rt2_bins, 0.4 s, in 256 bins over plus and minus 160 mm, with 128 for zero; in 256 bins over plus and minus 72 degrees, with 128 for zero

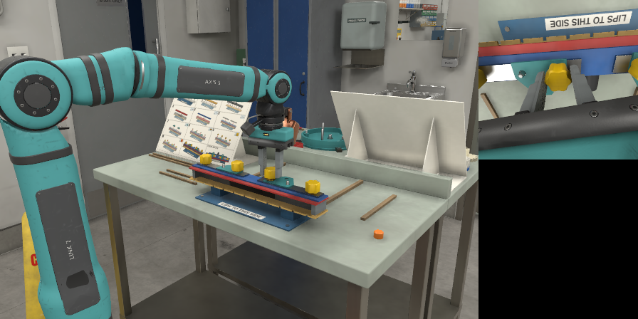R 511 -217 113, 0 0 -100, 10 99 0, 35. Base. Camera -461 -635 477, 85 44 -30, 46 -89 -3

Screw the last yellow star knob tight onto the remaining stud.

0 128 128 128 128 128 43 198 128 128 128
